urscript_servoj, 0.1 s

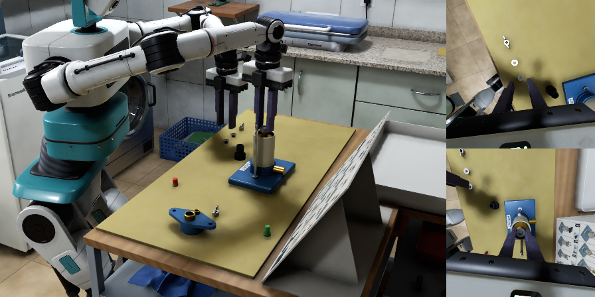R joints 111 7 -106 56 -66 91 -12, 561 -57 164, 0 0 -100, 85 -52 0, 24. L joints 98 40 -94 108 -84 89 -51, 428 153 79, 0 0 -100, 87 -49 0, 36. Torso joints 320. Base. Camera 636 -1382 713, -13 90 -42, 99 14 1
servoj([1.9314, 0.1214, -1.8467, 0.9732, -1.1464, 1.5957, -0.2166]) # right
rq_move(207) # right
servoj([1.7154, 0.6938, -1.6398, 1.8885, -1.4578, 1.5601, -0.8979]) # left
rq_move(183) # left
set_torso([0.320])
set_base([0.000, 0.000, 0.0000])

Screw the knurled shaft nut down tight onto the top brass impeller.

servoj([1.9461, 0.1128, -1.8805, 0.9659, -1.1133, 1.5801, 0.2441]) # right
rq_move(254) # right
servoj([1.7149, 0.6941, -1.6400, 1.8875, -1.4579, 1.5597, -0.8993]) # left
set_base([0.000, 0.000, -0.0001])
